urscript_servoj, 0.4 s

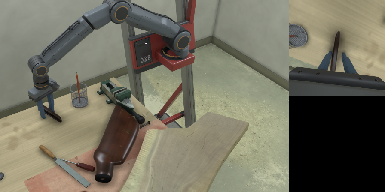R joints 94 51 70 0 58 -110, -4 -730 12, 0 0 -100, 28 -96 0, 43. Torso joints 618. Camera 1248 -1094 1141, -62 47 -63, 58 82 4
servoj([1.6413, 0.8911, 1.2301, -0.0004, 1.0207, -1.9267])
rq_move(169)
set_torso([0.618])

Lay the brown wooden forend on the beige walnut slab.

servoj([1.6422, 0.8835, 1.2508, -0.0019, 1.0136, -1.9419])
rq_move(181)
